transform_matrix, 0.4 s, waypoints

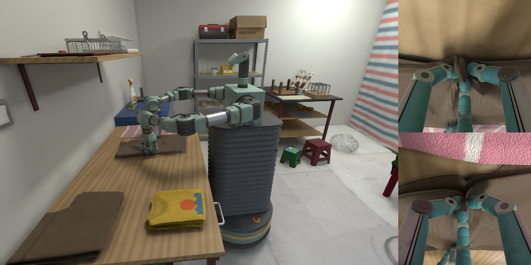R 598 -111 811, -1 14 -99, -90 44 7, 4, tips 0 -10 142, 9 6 142, -10 2 143. L 615 94 796, 1 -15 -99, 84 53 -7, 8, tips 0 12 144, 6 -9 143, -11 -6 143. Base. Camera 436 1184 1379, -10 -91 -39, -99 12 -1
right matrix: -0.443 -0.896 -0.013 0.598 -0.888 0.437 0.141 -0.111 -0.121 0.074 -0.990 0.811; gripper: 0.004; thumb: 0.000 -0.010 0.142; index: 0.009 0.006 0.142; middle: -0.010 0.002 0.143
left matrix: -0.535 0.845 0.013 0.615 0.834 0.531 -0.148 0.094 -0.132 -0.068 -0.989 0.796; gripper: 0.008; thumb: 0.000 0.012 0.144; index: 0.006 -0.009 0.143; middle: -0.011 -0.006 0.143
base: 0.000 0.000 0.000

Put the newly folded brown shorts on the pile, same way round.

right matrix: -0.444 -0.896 -0.013 0.598 -0.888 0.438 0.139 -0.110 -0.119 0.073 -0.990 0.812; gripper: 0.024; thumb: 0.000 -0.021 0.147; index: 0.018 0.011 0.147; middle: -0.018 0.011 0.147
left matrix: -0.537 0.844 0.005 0.614 0.835 0.532 -0.142 0.098 -0.122 -0.072 -0.990 0.789; thumb: 0.000 -0.006 0.133; index: -0.014 0.008 0.126; middle: 0.013 0.007 0.125
